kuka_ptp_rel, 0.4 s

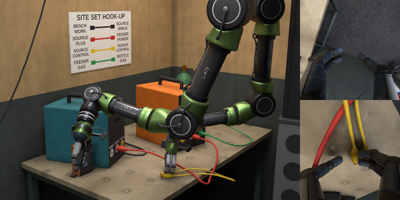R joints -36 -7 89 -38 -78 -77, 411 -57 14, 11 14 -98, -54 84 6, 32, tips 0 -24 130, 12 26 130, -12 24 130. L joints 4 15 88 -50 -103 -88, 544 363 173, 5 17 -98, -28 95 15, 35, tips 0 26 145, 12 -25 146, -12 -26 147. Torso joints 755. Base. Camera -267 1376 712, 46 -86 -24, -88 -47 0

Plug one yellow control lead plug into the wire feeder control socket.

R: PTP_REL {A1 2.03, A2 0.41, A3 -1.48, A4 0.00, A5 2.03, A6 -1.00}
R: GRIP(31.1)
R: SET_index({index_x 0.0, index_y -1.3, index_z 0.6})
L: PTP_REL {A1 -0.05, A2 0.28, A3 -0.47, A4 -0.01, A5 0.03, A6 0.10}
L: GRIP(34.3)
